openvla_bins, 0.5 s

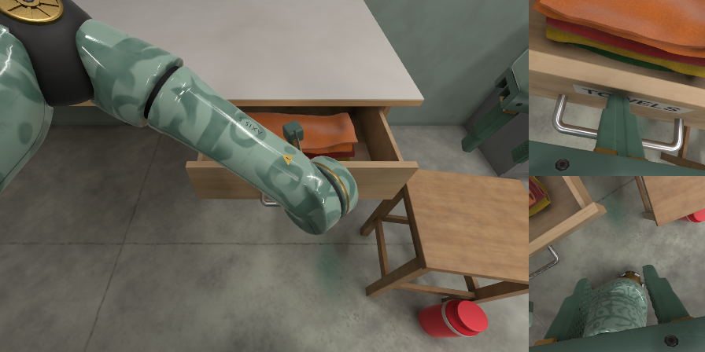R 311 -39 321, 0 50 86, 96 25 -15, 53. L 61 6 492, 0 -8 100, 100 0 0, 0. Base. Head 0 54. Camera 1159, 0 -58 -81

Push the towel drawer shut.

128 128 128 128 128 128 122 128 97 150 128 128 128 0 128 128 128 128 128
